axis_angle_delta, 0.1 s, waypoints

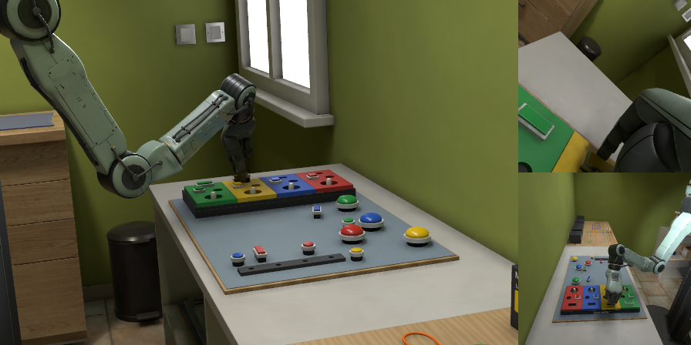R 445 427 75, 15 4 -99, -29 96 0, 7, tips 20 37 148, 21 72 150, 9 54 76, -14 51 67. Base. Camera 678 -1611 572, -9 97 -24, 100 8 -5

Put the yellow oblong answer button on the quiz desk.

position: 0.3 0.1 -0.3; rotation: -0.25 0.97 0.02 8.3; gripper: 0.0; thumb: 0.2 1.3 -0.4; index: 0.2 -1.1 -0.3; middle: 0.0 0.0 0.0; ring: 0.0 0.0 0.0
base: 0.0 0.0 0.0
